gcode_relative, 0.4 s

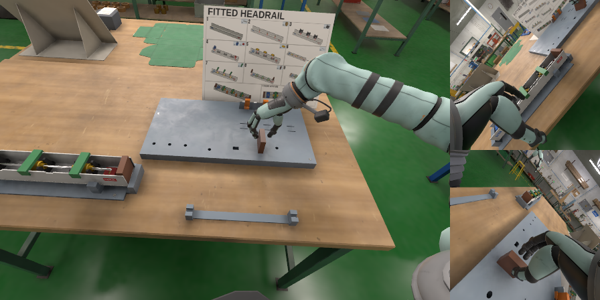R 499 -267 55, 0 0 -100, 34 94 0, 24, tips 13 21 105, 20 58 105, 6 58 105. L 423 337 132, 0 0 -100, -91 42 0, 48, tips 13 2 104, 12 -80 105, 5 -36 62. Base. Head -18 42. Camera 146 -26 464, 61 -23 -76, -30 -95 4

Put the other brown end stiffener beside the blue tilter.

T1 G91 G1 X0.4 Y-0.2 Z-5.6 A0.0 B0.0 C0.0 S24.7
T2 G91 G1 X0.0 Y0.0 Z0.0 A0.0 B0.0 C0.0 S47.3
